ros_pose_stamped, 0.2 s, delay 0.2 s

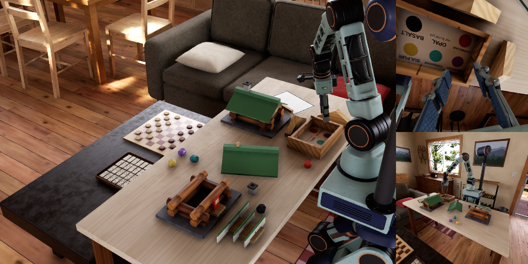R 287 -326 114, -11 -17 -98, 53 -84 9, 47. Base. Camera -267 1265 1093, 50 -67 -55, -81 -59 -3
pose: {position: {x: 0.2865, y: -0.3259, z: 0.1144}, orientation: {x: 0.956, y: 0.274, z: -0.078, w: 0.069}}
gripper: {position: 0.0470}
base: {forward: 0.0000, left: 0.0000, turn_left: 0.000}

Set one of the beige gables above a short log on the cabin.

pose: {position: {x: 0.2823, y: -0.3904, z: 0.1126}, orientation: {x: 0.989, y: 0.141, z: -0.027, w: 0.033}}
base: {forward: 0.0000, left: 0.0002, turn_left: 0.000}
